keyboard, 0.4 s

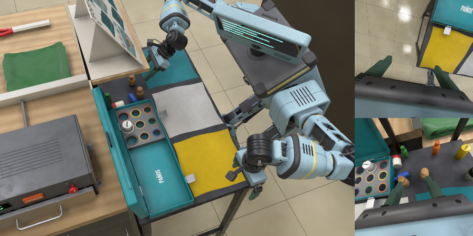R -93 1168 1025, -66 71 -26, -37 0 93, 59. L 266 1049 467, 0 100 0, -35 0 94, 110. Base. Camera 1278, 4 83 56, 100 -5 0

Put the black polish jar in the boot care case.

R> a18 f3 w77
